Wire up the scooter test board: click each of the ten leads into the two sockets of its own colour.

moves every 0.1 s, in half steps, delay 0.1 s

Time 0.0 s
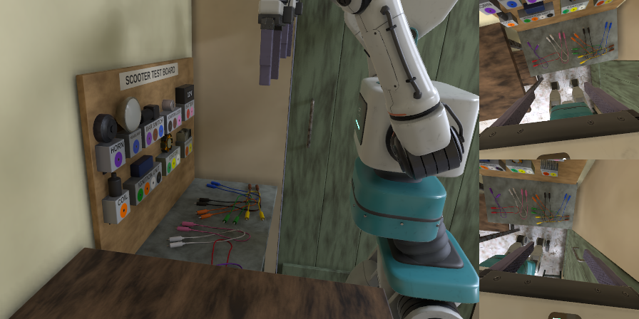C519 R541517561500600500524500597128e608483561 L521528470500600500524500597128e549479403

hold
R500494500 L500494500
R500482500e500482500 L500482500e500482500
R500466500e500464500 L500466500e500464500
R500452500e499456498 L500452500e500456500
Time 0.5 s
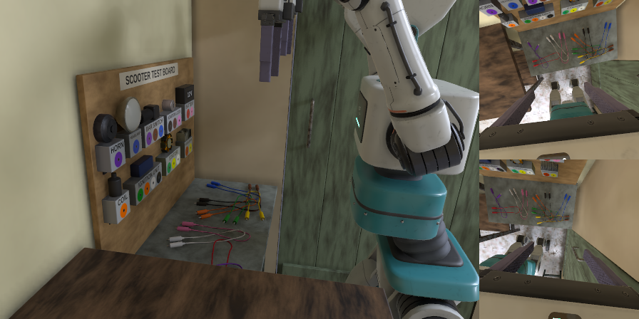C519 R541513561500600500523500597128e608479561 L521523470500600500524500597128e549475403

R500450500e497456497 L500450500e501458502
R500454500e497458499 L500454500e501458502
R500460500e500460500 L500460500e500460500
R500464500e503460501 L500464500e499460498
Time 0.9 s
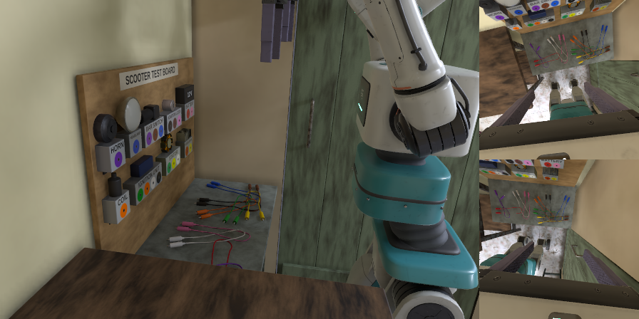C519 R541503561500600500523500597128e608470561 L521513470500600500524500597128e549466403

R500474500e506462506 L500474500e499460496
hold
hold
hold
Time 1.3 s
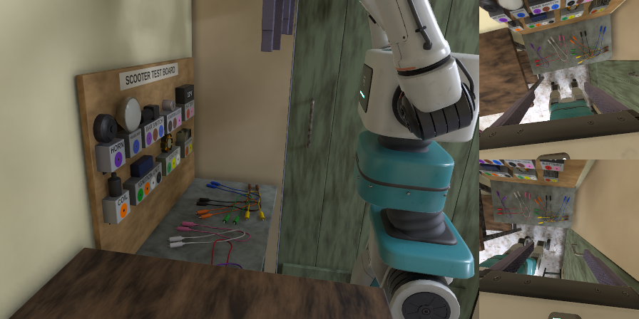C519 R541500561500600500524500597128e609465561 L521510470500600500524500597128e549461403

hold
hold
R500498500 B500500501
B499500507
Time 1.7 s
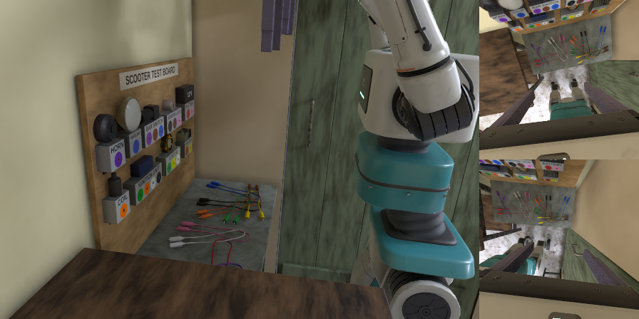C519 R541499561500600500523500597128e608465561 L521510470500600500524500597128e549461403

B498500517
B496500529
B494500540
R499500498 B493500550
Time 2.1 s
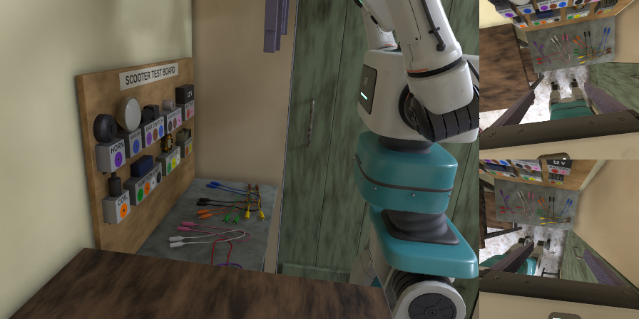C519 R534499555500600500515500599128e601465560 L521510462500600500515500599128e555461397

R499500498 L501500498 B492499559
B491499566
R500498498 L500498498 B490499571
R500498498 B490500574
